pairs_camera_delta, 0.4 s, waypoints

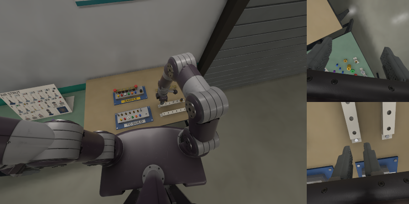R 64 -5 869, -1 47 88, 24 86 -45, 24. L -491 253 496, 1 46 89, -37 83 -43, 94. Base. Camera 866, 0 -46 -89

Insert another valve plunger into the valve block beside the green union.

R: position x=+95 y=-14 z=+36 rotation rx=+0.2 ry=+0.5 rz=-0.3 | L: position x=+0 y=+0 z=+0 rotation rx=+0.0 ry=+0.0 rz=+0.0
